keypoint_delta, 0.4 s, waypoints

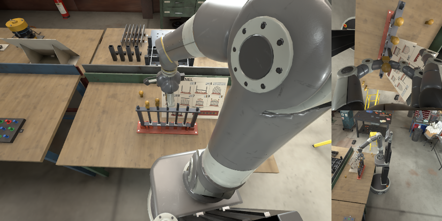R 10 583 435, -2 100 3, -17 -4 98, 12, tips 0 -21 158, 30 95 176, 0 15 160, -30 94 177. Base. Head -10 58. Camera 957, 0 85 53, 100 0 0

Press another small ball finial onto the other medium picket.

R560525515497499511509500487t500515491i500500500m500477485r500500500 B500500500
